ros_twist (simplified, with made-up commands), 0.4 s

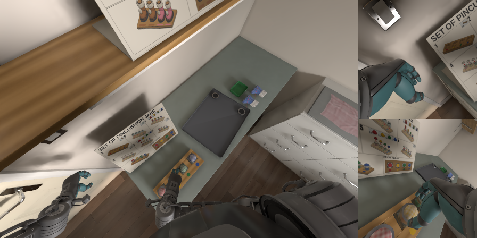R 155 37 115, 0 -1 -100, 78 -62 0, 66, tips 15 6 124, 24 87 126, 7 87 125, -10 40 66. L 296 429 209, 0 2 -100, -96 -28 -1, 29, tips 15 -25 124, 24 -69 125, 6 -69 126, -10 -40 66. Base. Head -19 69. Camera 213 -18 871, 34 -12 -93, -33 -94 0

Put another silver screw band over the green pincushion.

right_twist: {linear: {x: 0.145, y: -0.157, z: 0.032}, angular: {x: 0.01, y: 0.00, z: 0.13}}
right_gripper: {position: 0.066}
right_thumb: {thumb_x: 0.000, thumb_y: 0.000, thumb_z: 0.000}
right_index: {index_x: 0.000, index_y: 0.000, index_z: 0.000}
right_middle: {middle_x: 0.000, middle_y: 0.003, middle_z: 0.000}
right_ring: {ring_x: 0.000, ring_y: 0.000, ring_z: 0.000}
left_twist: {linear: {x: 0.000, y: 0.000, z: 0.000}, angular: {x: 0.00, y: 0.00, z: 0.00}}
left_gripper: {position: 0.029}
left_thumb: {thumb_x: 0.000, thumb_y: 0.000, thumb_z: 0.000}
left_index: {index_x: 0.000, index_y: 0.000, index_z: 0.000}
left_middle: {middle_x: 0.000, middle_y: 0.000, middle_z: 0.000}
left_ring: {ring_x: 0.000, ring_y: 0.000, ring_z: 0.000}
cmd_vel: {linear: {x: 0.000, y: 0.000}, angular: {z: 0.000}}
head: {pan: 0.00, tilt: 0.00}
